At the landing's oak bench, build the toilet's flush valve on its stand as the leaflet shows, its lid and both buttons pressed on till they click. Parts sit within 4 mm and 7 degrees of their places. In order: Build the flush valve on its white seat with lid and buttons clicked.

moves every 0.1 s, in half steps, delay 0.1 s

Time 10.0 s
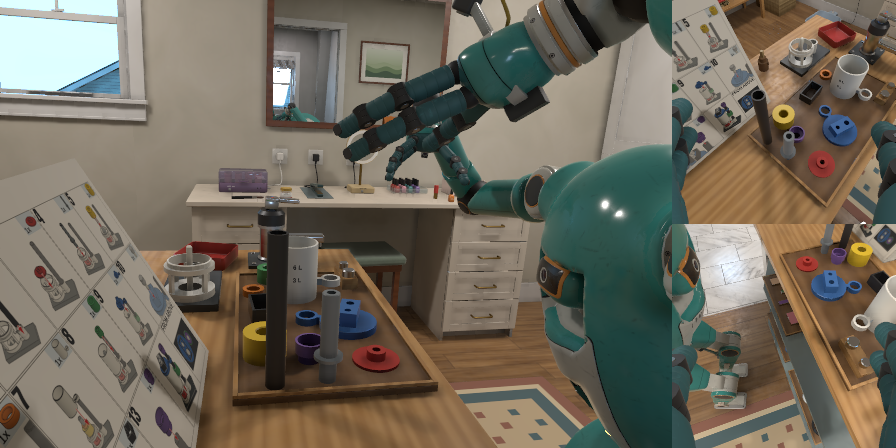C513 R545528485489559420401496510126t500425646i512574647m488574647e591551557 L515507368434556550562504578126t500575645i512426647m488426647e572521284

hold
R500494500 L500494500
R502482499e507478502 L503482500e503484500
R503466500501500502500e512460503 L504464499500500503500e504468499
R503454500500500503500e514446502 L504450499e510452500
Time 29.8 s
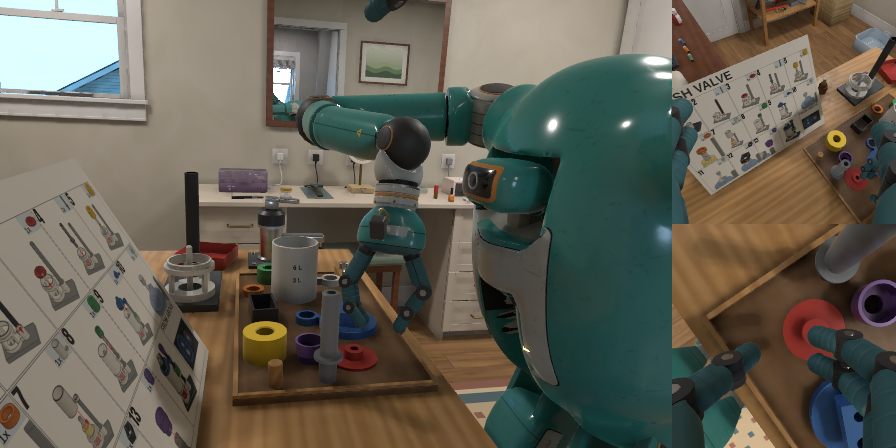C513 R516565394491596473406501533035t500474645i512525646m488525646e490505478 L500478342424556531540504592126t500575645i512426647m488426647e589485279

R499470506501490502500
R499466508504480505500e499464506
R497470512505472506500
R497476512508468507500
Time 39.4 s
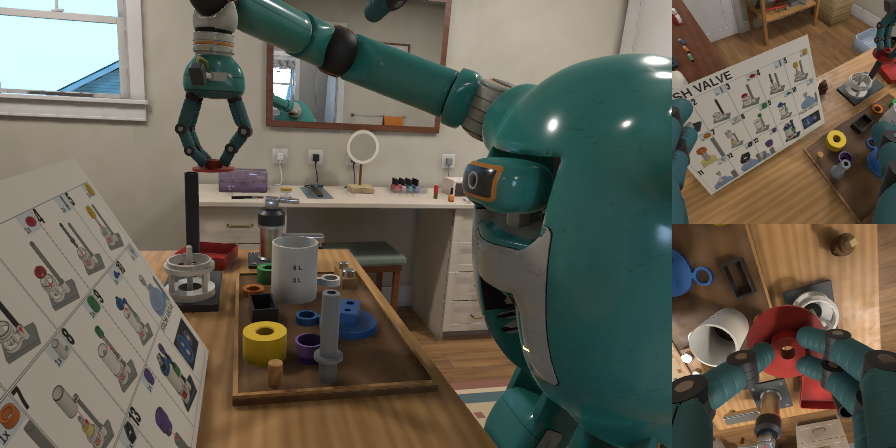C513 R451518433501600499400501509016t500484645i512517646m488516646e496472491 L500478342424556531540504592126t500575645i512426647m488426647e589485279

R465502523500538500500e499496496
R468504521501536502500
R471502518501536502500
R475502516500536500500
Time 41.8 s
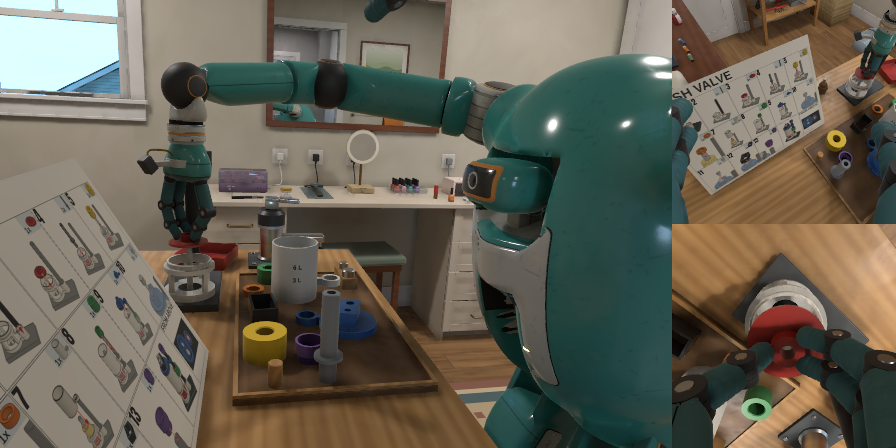C513 R439552441500600500418500557016t500484645i512517646m488516646e493487492 L500478342424556531540504592126t500575645i512426647m488426647e589485279

R500518500
R500524500
R500530500
R500526500
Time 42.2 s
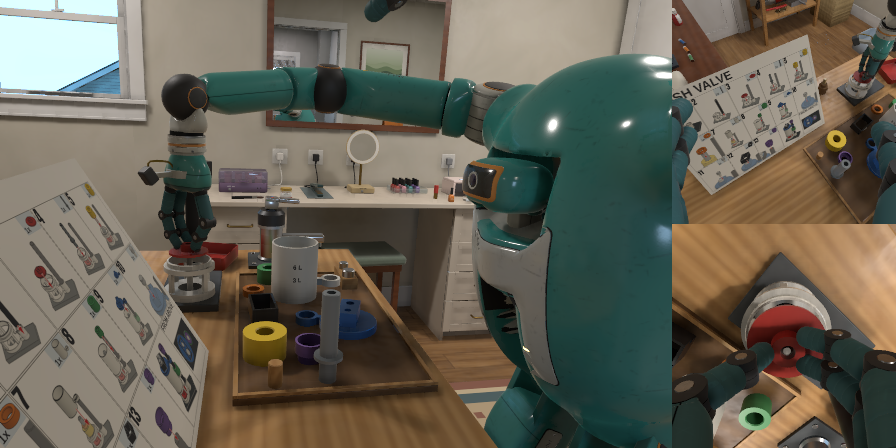C513 R439557441500600500418500557016t500484645i512517646m488516646e492490492 L500478342424556531540504592126t500575645i512426647m488426647e589485279

R500516500
R500508500e500496497
hold
hold
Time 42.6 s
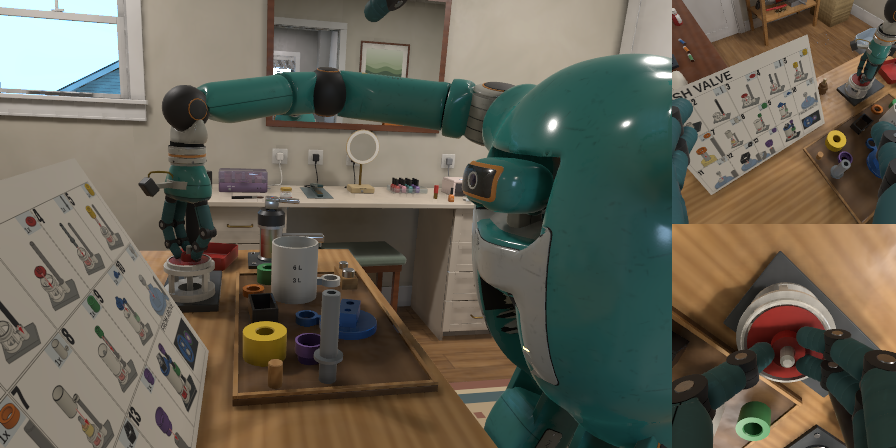C513 R439559441500600500418500557016t500484645i512517646m488516646e492490492 L500478342424556531540504592126t500575645i512426647m488426647e589485279

hold
Rt500511496i500490497m500490496
R500498500t500504499i500497499m500496499
Rt500499500i500501500m500501500
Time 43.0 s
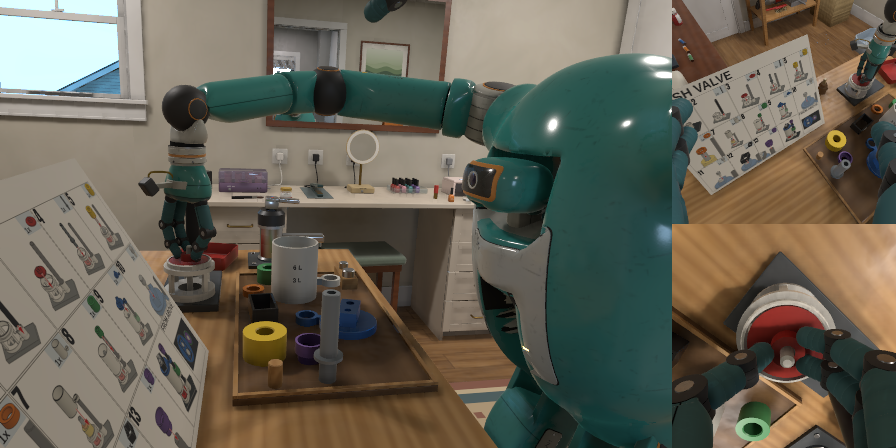C513 R439559441500600500418500557017t500483645i512517646m488516646e492490492 L500478342424556531540504592126t500575645i512426647m488426647e589485279

R500496500t500498500i500502500m500502500
R500480500t500497500i500503500m500503500
R502460496t500497500i500504500m500504500
R514438485497500502500t500496500i500505500m500504500
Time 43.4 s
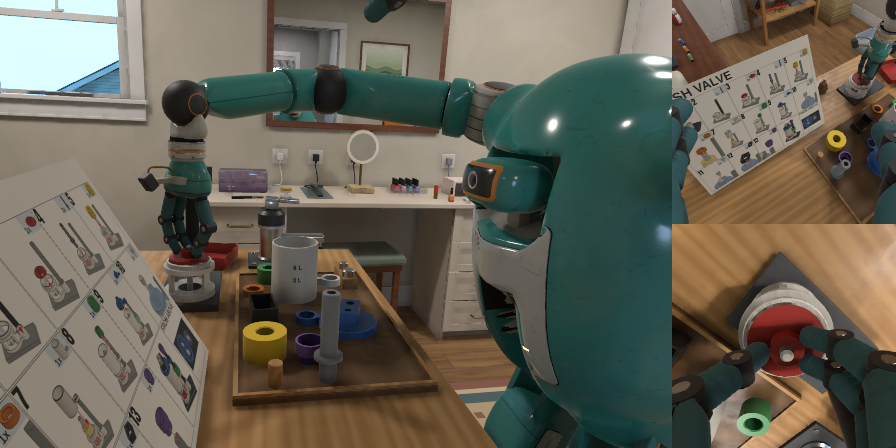C513 R439555440500600499418500557024t500480646i512521646m488520647e493488492 L500478342424556531540504592126t500575645i512426647m488426647e589485279

R530428473494500502500t500496500i500502500
R548434457492500503500m500502500
R565454443494500505500
R572470435494500505500e506472501
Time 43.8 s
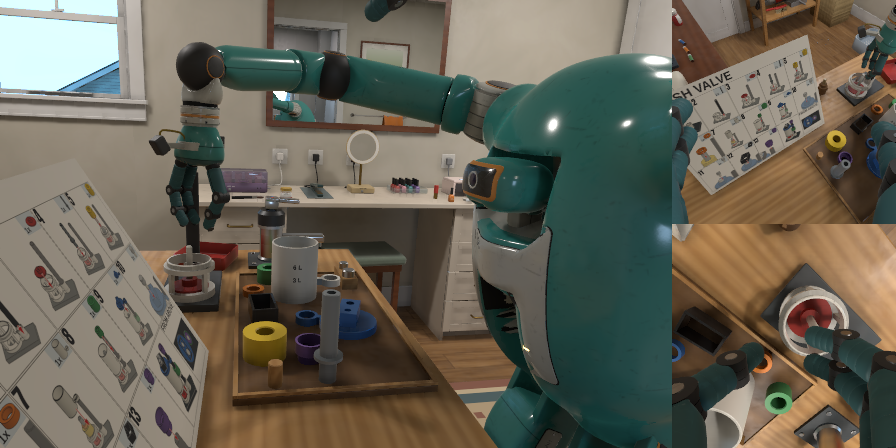C513 R448541431497600495417500556030t500476646i512523646m488523647e495481495 L500478342424556531540504592126t500575645i512426647m488426647e589485279

R574480431492500503500e502476493
R575486430492500503500e501482487
R577490429492500503500e499486481
R575492430492500503500
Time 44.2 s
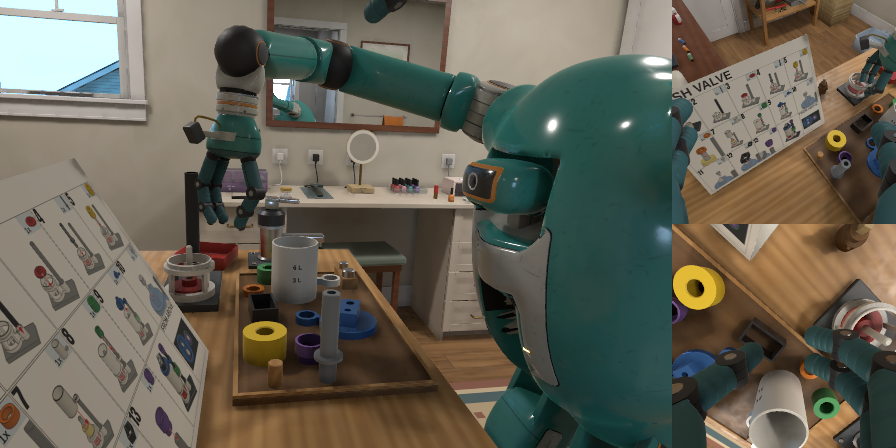C513 R464538416493599490417500557030t500476646i512523646m488523647e495477492 L500478342424556531540504592126t500575645i512426647m488426647e589485279

R577496429492500503500
R577498429492500503500
R577500429492500503500
R575500430491500504500
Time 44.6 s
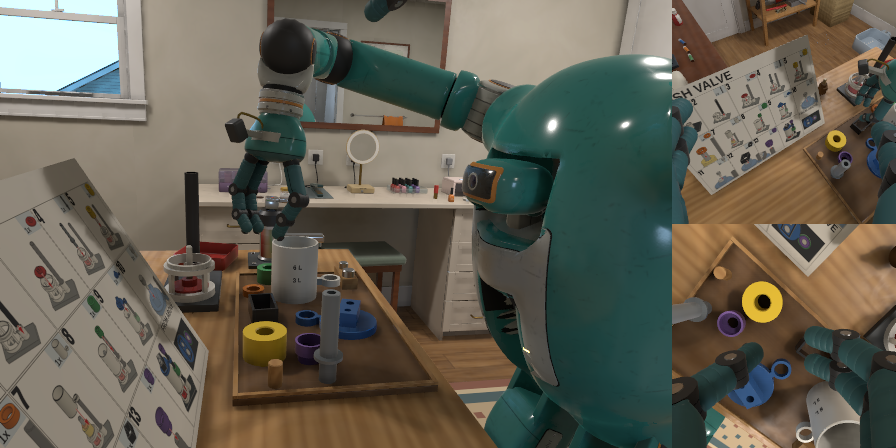C513 R483537398490598484418500557030t500476646i512523646m488523647e494475484 L500478342424556531540504592126t500575645i512426647m488426647e589485279

R577502429491500504500e501486444
R573504434492500506500
R570506436492498506500
R553512451492500503500
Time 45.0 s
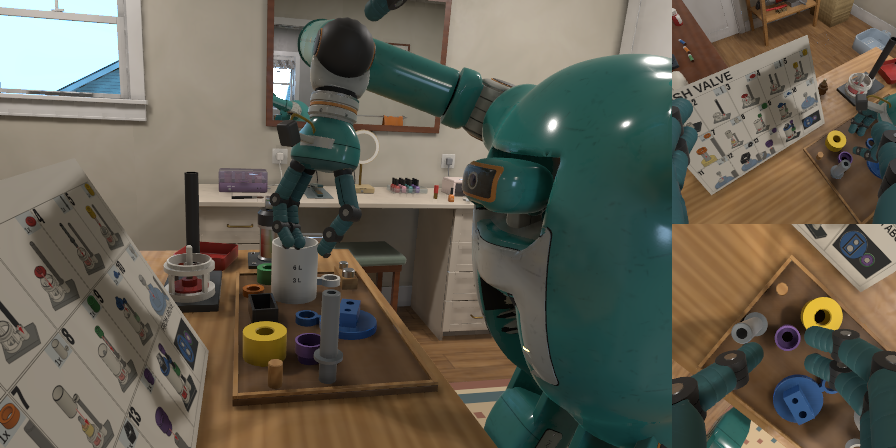C513 R496538386486597479417500556030t500476646i512523646m488523647e494473471 L500478342424556531540504592126t500575645i512426647m488426647e589485279

R534512468494500502500
R515508487
hold
hold
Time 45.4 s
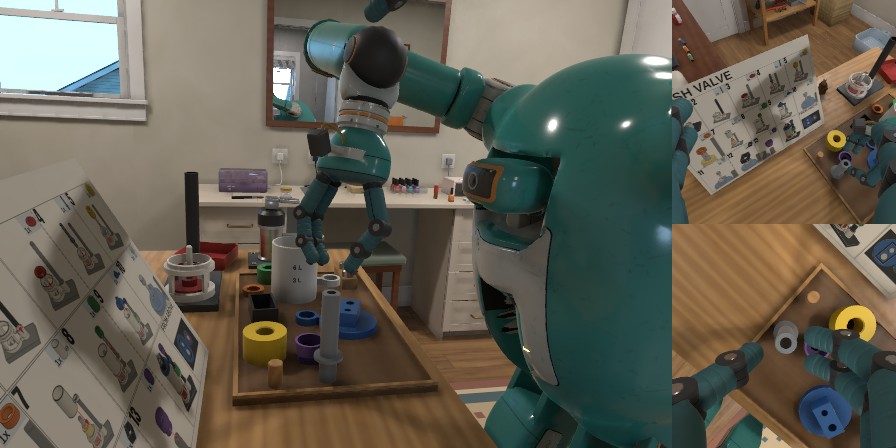C513 R500540381485596477418500557030t500476646i512523646m488523647e494474467 L500478342424556531540504592126t500575645i512426647m488426647e589485279

R500504500505500496500
R499506498511500492500
R499508496516500488500
R499510496519500489500
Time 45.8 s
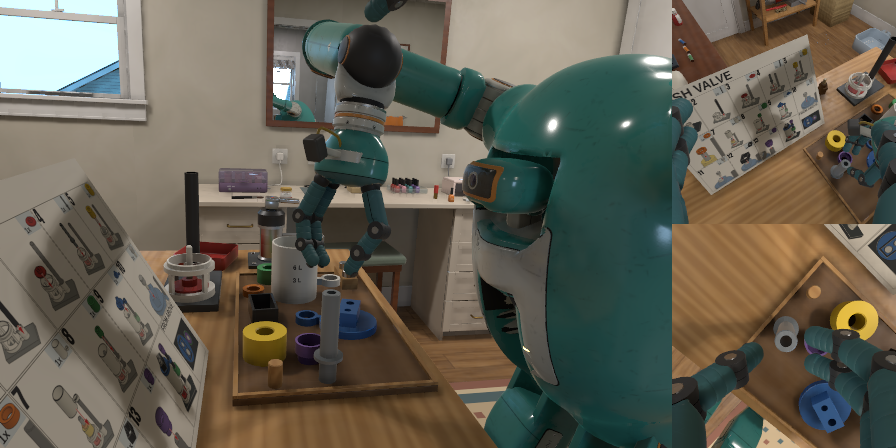C513 R501541381490598484418501557030t500476646i512523646m488523647e494475464 L500478342424556531540504592126t500575645i512426647m488426647e589485279

R499512498519500489500
R499516498519500489500
R499528498516500491500
R499540498511500492500
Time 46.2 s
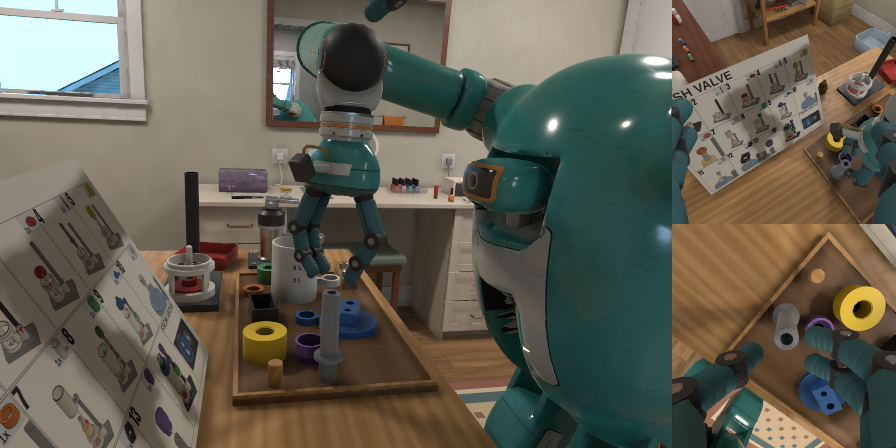C513 R501545381499600497418501557030t500476646i512523646m488523647e494478457 L500478342424556531540504592126t500575645i512426647m488426647e589485279

R499544498
R500542500e499516491
R500534500
R500522500
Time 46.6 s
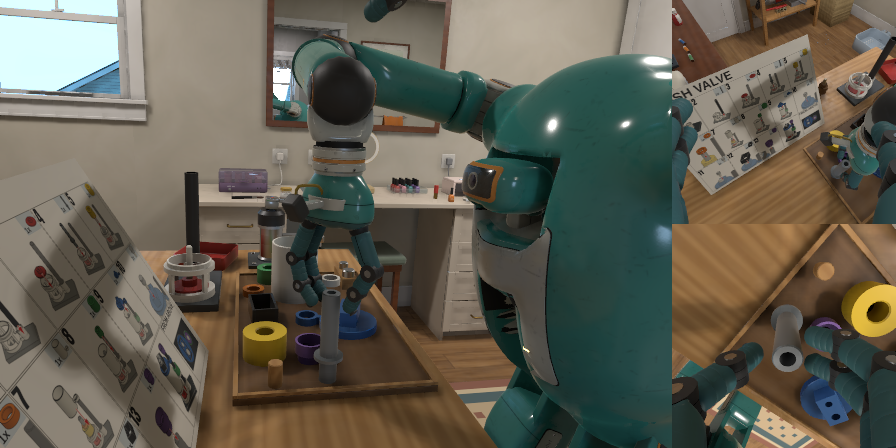C513 R501554381501600499418501557030t500476646i512523646m488523647e494482455 L500478342424556531540504592126t500575645i512426647m488426647e589485279

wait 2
R498500501
hold
Rt500505500i500497500m500496500
Ri500496500m500495500
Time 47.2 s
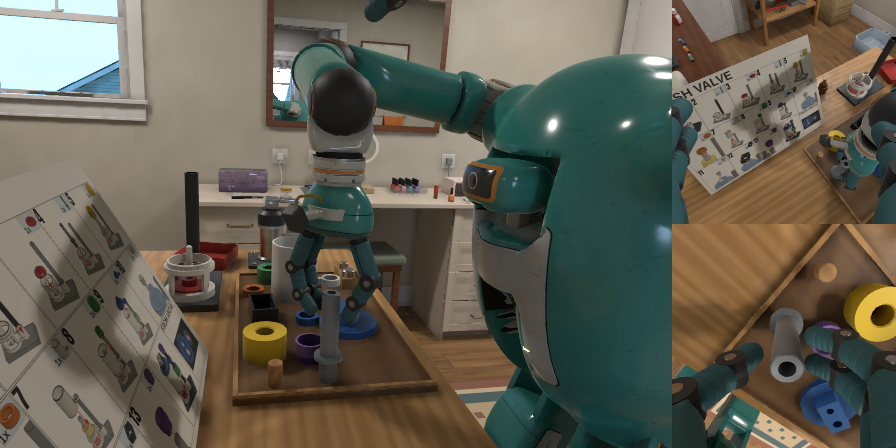C513 R500555381501600499418501557030t500476646i512523646m488523647e494483455 L500478342424556531540504592126t500575645i512426647m488426647e589485279

Rt500505500m500495500
Rt500505500i500496501m500495500
Rt500505500i500496501m500495500
Rt500505500i500495500m500495500
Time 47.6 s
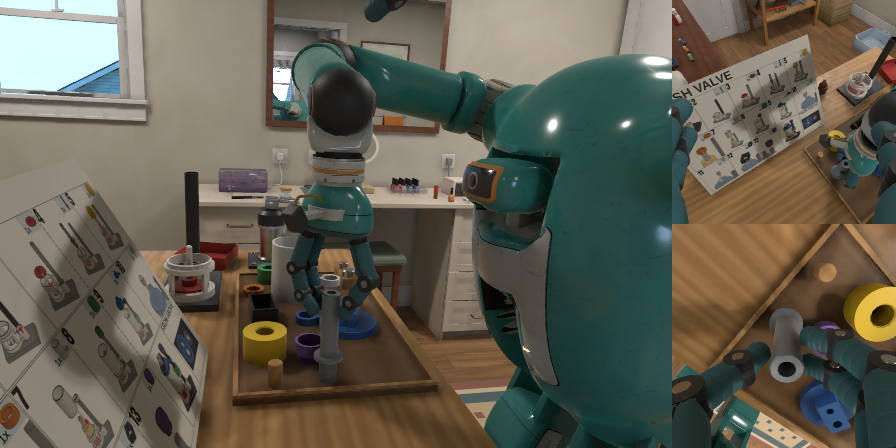C513 R500555381501600499418501557018t500483646i512518647m488517647e494483455 L500478342424556531540504592126t500575645i512426647m488426647e589485279

Rt500505500i500494500m500495500
Rt500500499i500494500m500500499
Rt500504498i500497499m500496499
Rt500511495i500493497m500492497
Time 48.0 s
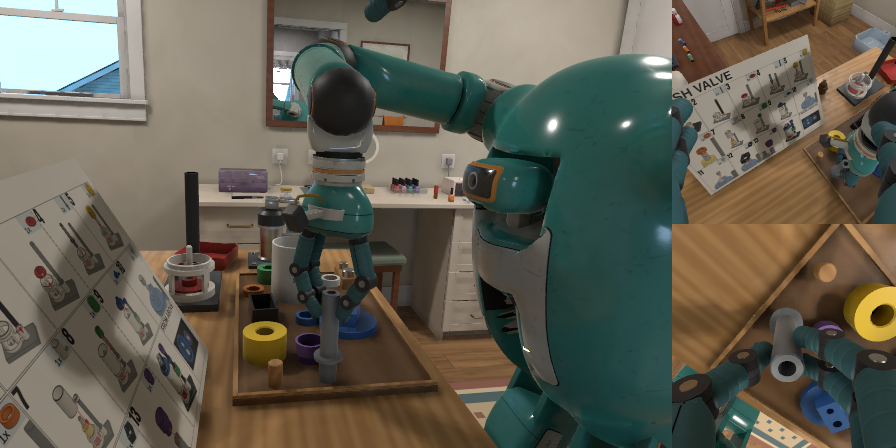C513 R500555381501600499418501557013t500484646i512514647m488514647e494483455 L500478342424556531540504592126t500575645i512426647m488426647e589485279

Rt500515494i500492496m500490496
hold
R502498499t500512495
R502482499i500491496
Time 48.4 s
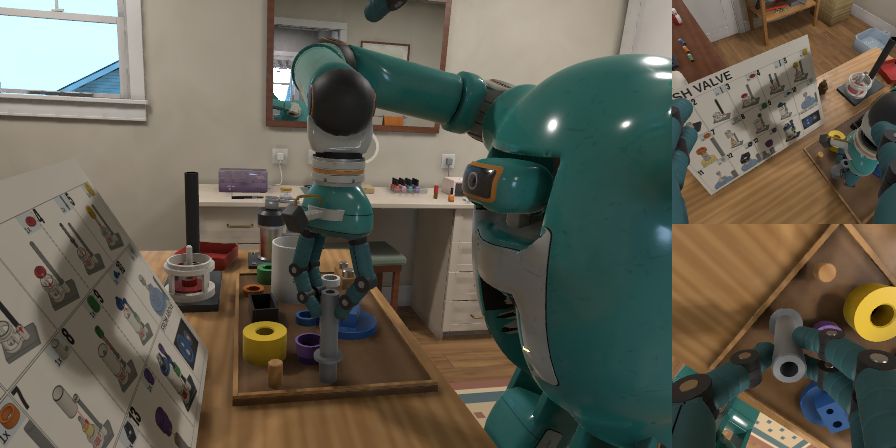C513 R501555381501600499418501557011t500486645i512514647m488514646e494483455 L500478342424556531540504592126t500575645i512426647m488426647e589485279

R502464499
R500450500
R497440500
R490430503
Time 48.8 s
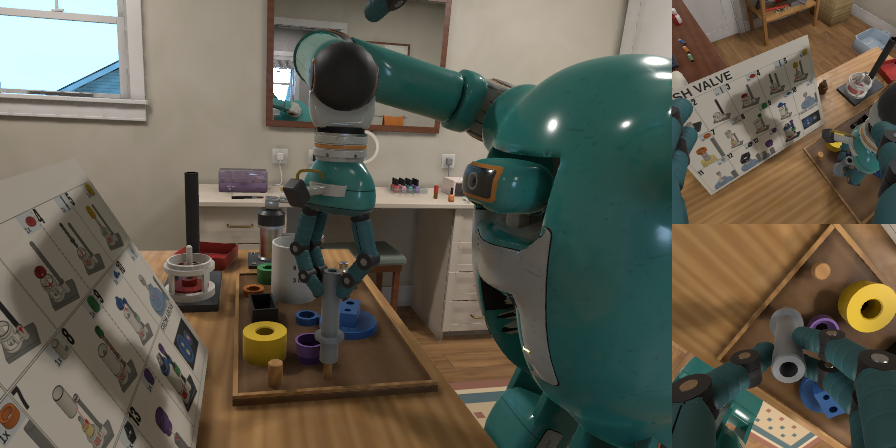C513 R501545381501600499418501557011t500486645i512514646m488514646e495478455 L500478342424556531540504592126t500575645i512426647m488426647e589485279

R479420505
R459420515
R443426527
R428436538e502474533
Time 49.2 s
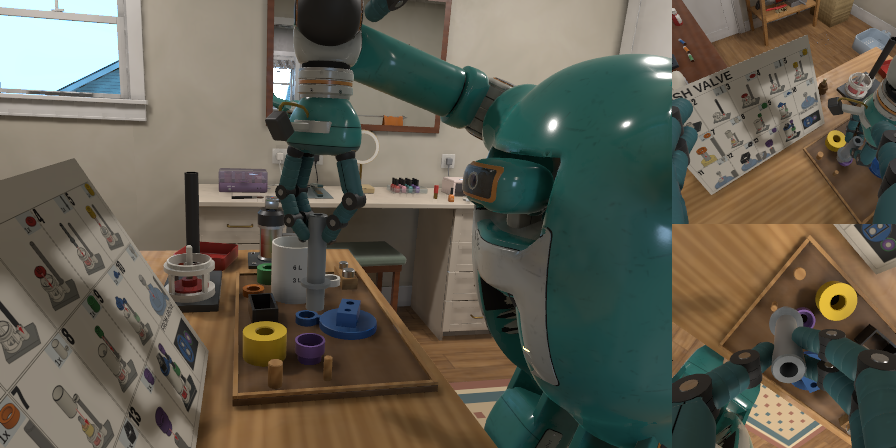C513 R493528384501600499418501557011t500486645i512514646m488514646e496471460 L500478342424556531540504592126t500575645i512426647m488426647e589485279

R423444544e502478533
R422452552e499486533
R424456556e499492536
R424460558e499492533
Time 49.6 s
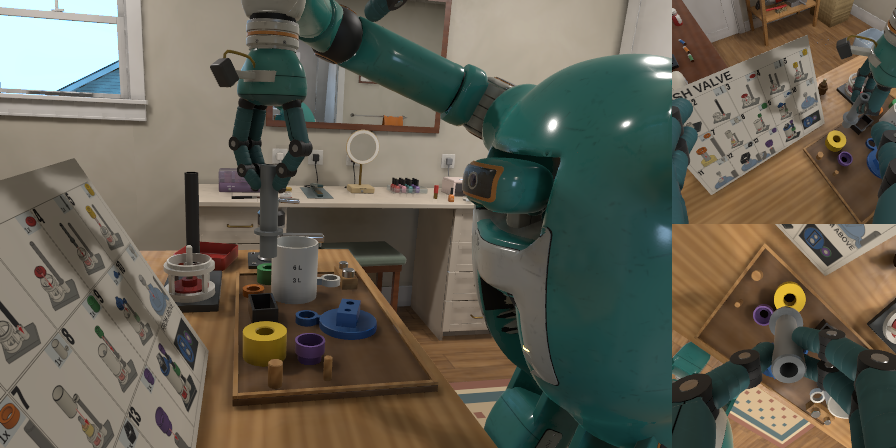C513 R476517395501600499417502556011t500486645i512514646m488514646e496468468 L500478342424556531540504592126t500575645i512426647m488426647e589485279

R424460563e500490527
R427462566
R429462569
R432468572
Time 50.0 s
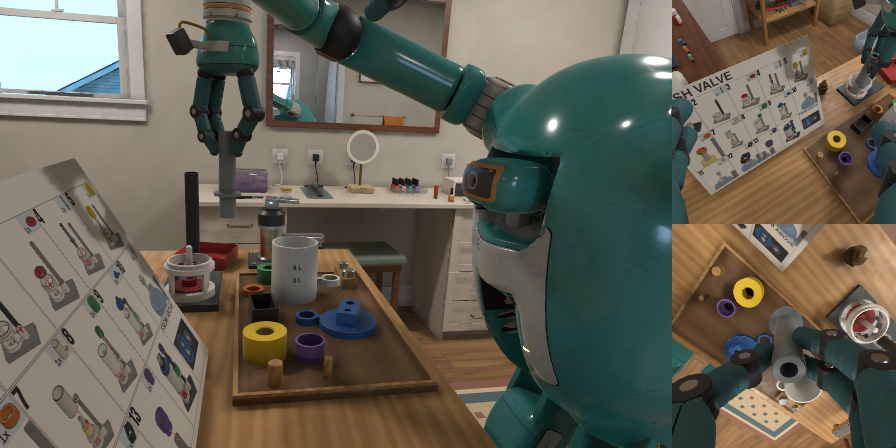C513 R461509410501600498417502556011t500486645i512514646m488514646e496466474 L500478342424556531540504592126t500575645i512426647m488426647e589485279

R433468574
R437470576
R439472579
R444476583
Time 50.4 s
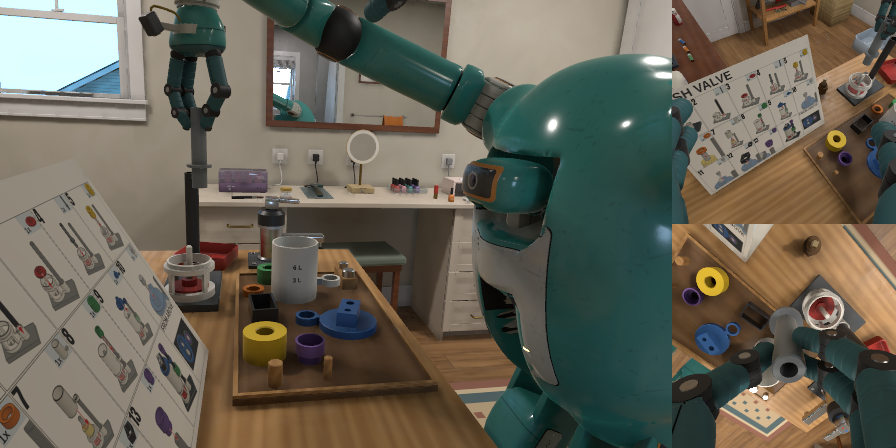C513 R446502429501600498417502556011t500486645i512514646m488514646e496466478 L500478342424556531540504592126t500575645i512426647m488426647e589485279

R452484580e504492519
R466496562
R482506540
R493508520
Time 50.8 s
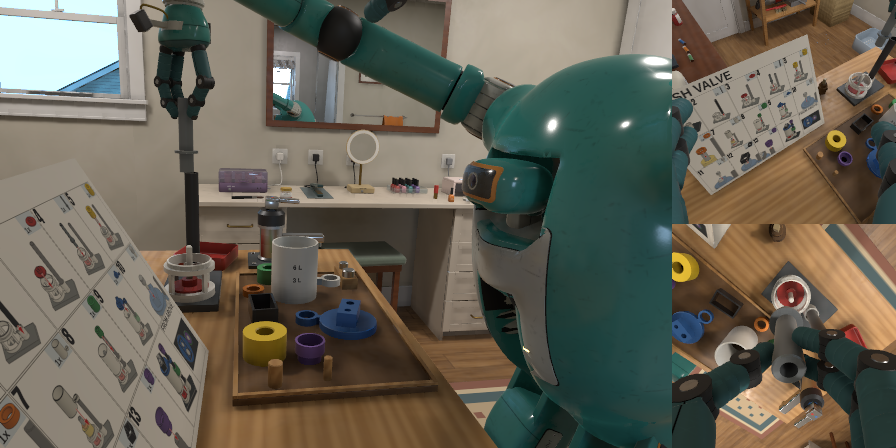C513 R440501440501600498417502556011t500486645i512514646m488514646e497466483 L500478342424556531540504592126t500575645i512426647m488426647e589485279

hold
R502500499501500502500
hold
hold
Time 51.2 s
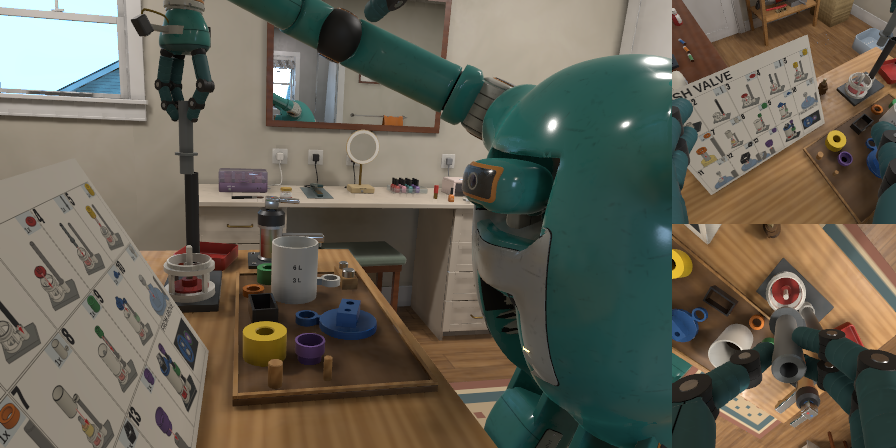C513 R440502441500600499417501556011t500486645i512514646m488514646e497466484 L500478342424556531540504592126t500575645i512426647m488426647e589485279

R498520501503500500500
R498542501
R500566500
R500580500
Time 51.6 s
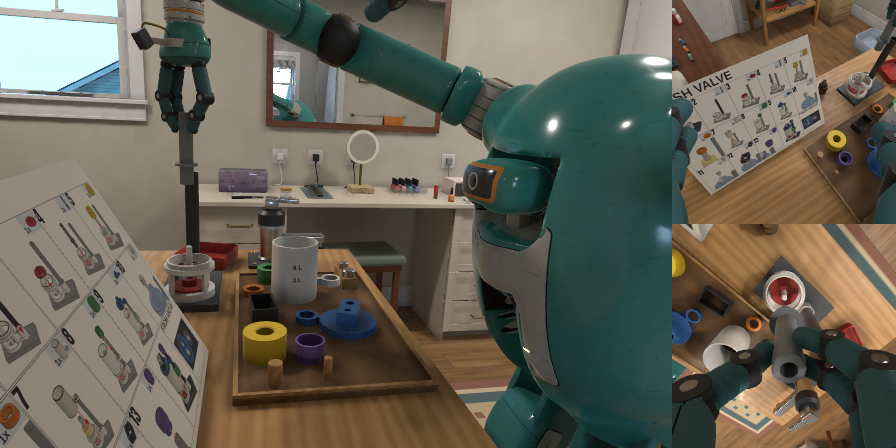C513 R439510441500600500417500556011t500486645i512514646m488514646e496469486 L500478342424556531540504592126t500575645i512426647m488426647e589485279

R500588500
R500584500
R500568500e495524514
R500550500
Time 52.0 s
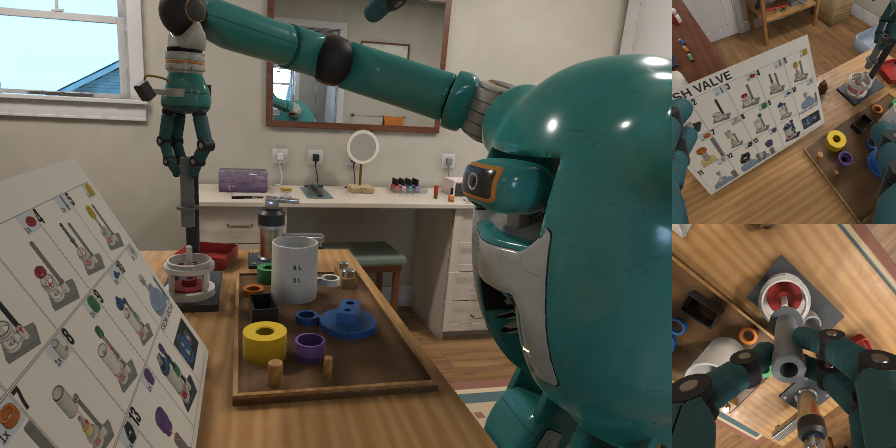C513 R439528441500600500417500556011t500486645i512514646m488514646e494477491 L500478342424556531540504592126t500575645i512426647m488426647e589485279

R500526500t500513495m500490497
hold
hold
Rt500512495i500490496m500489496
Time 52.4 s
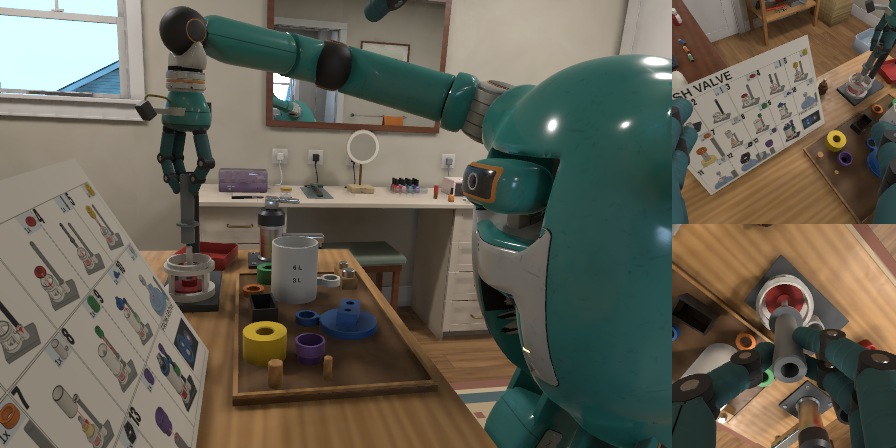C513 R439531441500600500417500556011t500487645i512514646m488514647e494478491 L500478342424556531540504592126t500575645i512426647m488426647e589485279

hold
R500502500503500500500
R502504499
R502506499504500499500
R500508500
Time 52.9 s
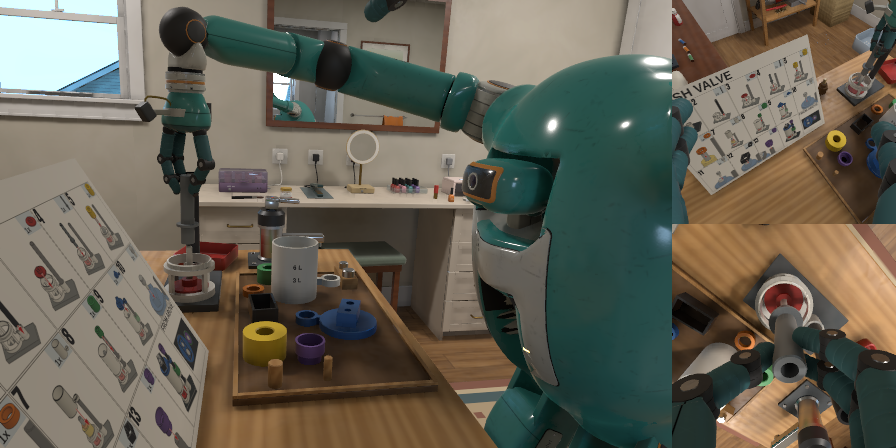C513 R439531441500600501417499556011t500487645i512514646m488514647e494478490 L500478342424556531540504592126t500575645i512426647m488426647e589485279

R500510500
R501514502
R501520502
R500528500
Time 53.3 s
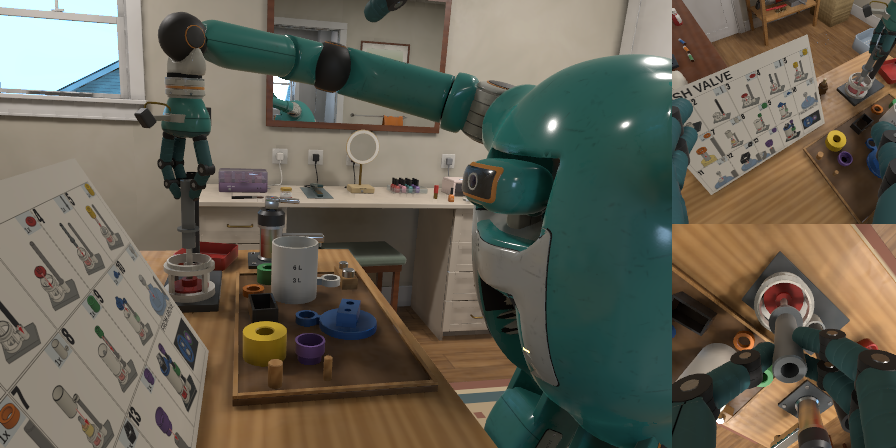C513 R439534441500600503417499556011t500487645i512514646m488514647e494480491 L500478342424556531540504592126t500575645i512426647m488426647e589485279

R499536498
R500542500
R500540500
R500534500
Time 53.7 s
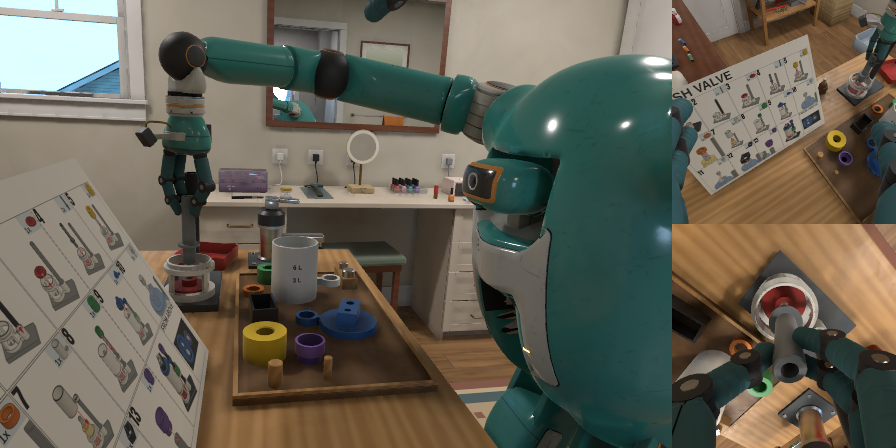C513 R439542441500600503418499557011t500487645i512514646m488514647e493484491 L500478342424556531540504592126t500575645i512426647m488426647e589485279

R500524500
R500514500
R500508500
hold
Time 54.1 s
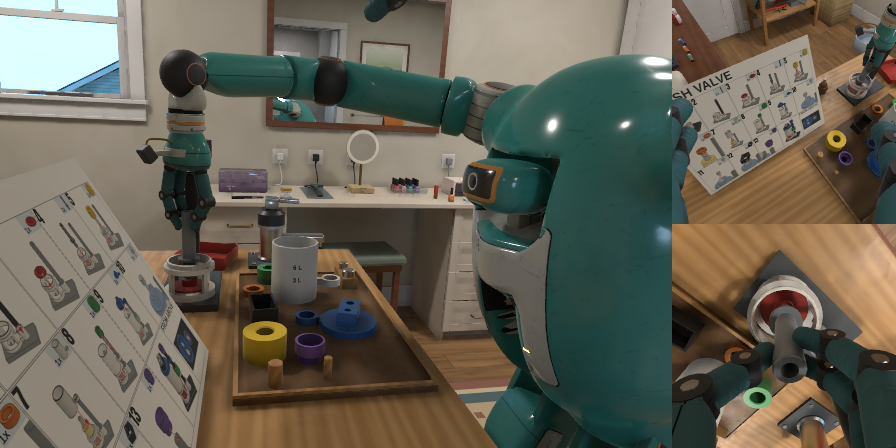C513 R439547441500600502418499557011t500487645i512514646m488514647e493486491 L500478342424556531540504592126t500575645i512426647m488426647e589485279

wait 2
Rt500506498i500495498m500494498
Rt500501500i500499500m500499500
Rt500499500i500501500m500502500
R500496500t500498500i500503500m500503500
R500480500t500496500i500504500m500504500
R502460499t500491500i500508500m500508500
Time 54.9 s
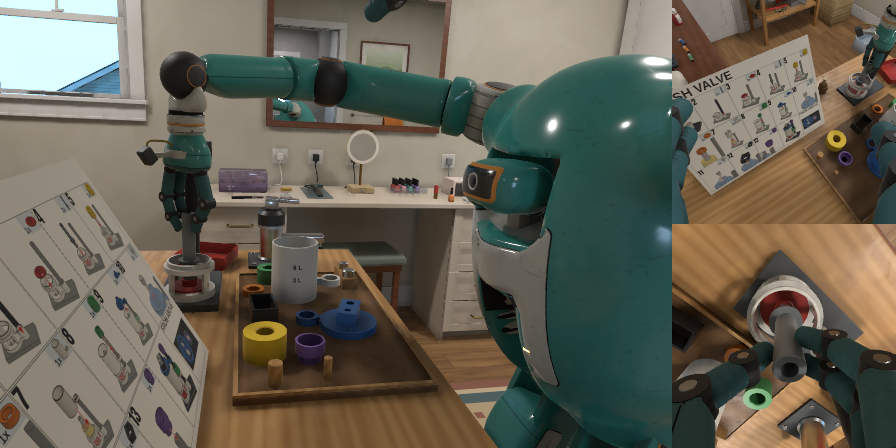C513 R439546441500600503418499557016t500484646i512517647m488517647e493485491 L500478342424556531540504592126t500575645i512426647m488426647e589485279

R509442489500502500500t500484500i500515500m500515500e505466494
R519436476500506500500t500478500i500521500m500521500e507460490
R542450452498510501500t500482500i500517500m500518500
R561470431497512500500m500511499
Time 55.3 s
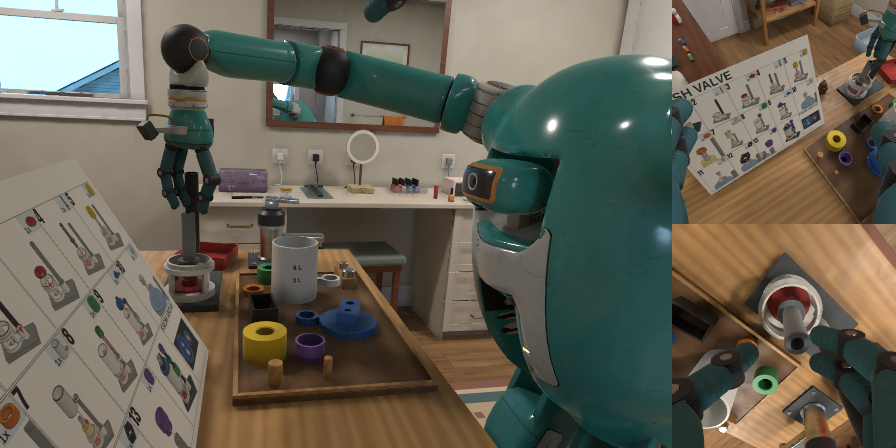C513 R442534437500600502419499559052t500465646i512534647m488534647e494478490 L500478342424556531540504592126t500575645i512426647m488426647e589485279

R570488419499512498500
R570496416500512500500
R573504417498512501500e499488461
R571508418497512500500e499490458
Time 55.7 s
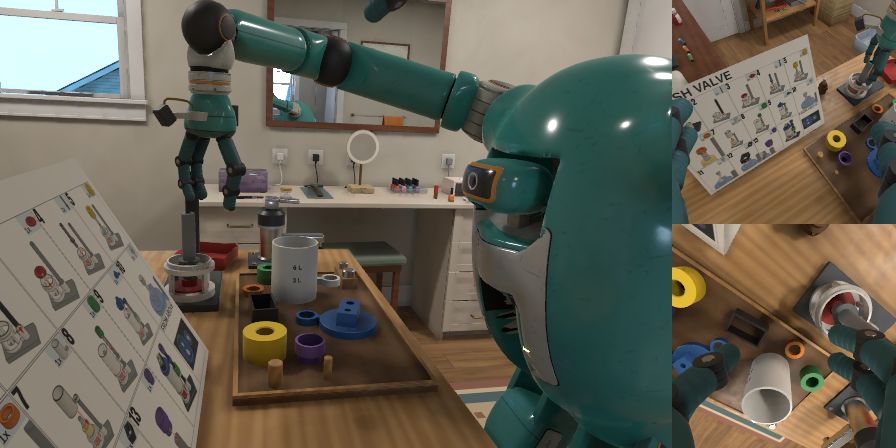C513 R459532417500600502426499567066t500458646i512540647m488541647e493476483 L500478342424556531540504592126t500575645i512426647m488426647e589485279

R571516418497510500500e497498452
R568532423499510498500e495508449
R561548428497512500500
R552566439497510500500
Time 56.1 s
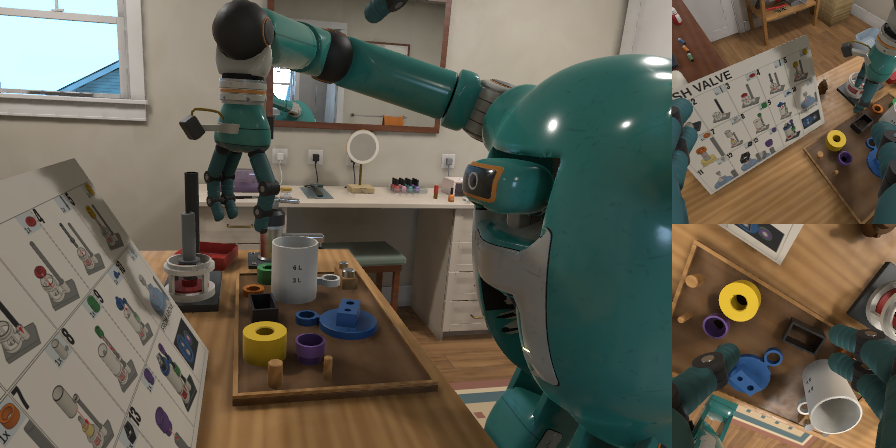C513 R472537402500600501431500572066t500458646i512541647m488541646e493477472 L500478342424556531540504592126t500575645i512426647m488426647e589485279

R536582458499508498500
R522592476499506498500
R509578489
R504554495
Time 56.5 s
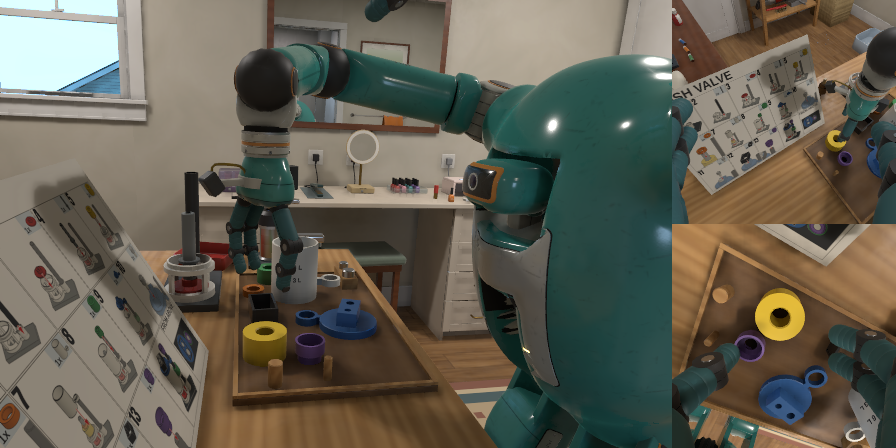C513 R479555394501600500435500576066t500458646i512541647m488541646e491486467 L500478342424556531540504592126t500575645i512426647m488426647e589485279

R502528499e500508497
hold
hold
hold
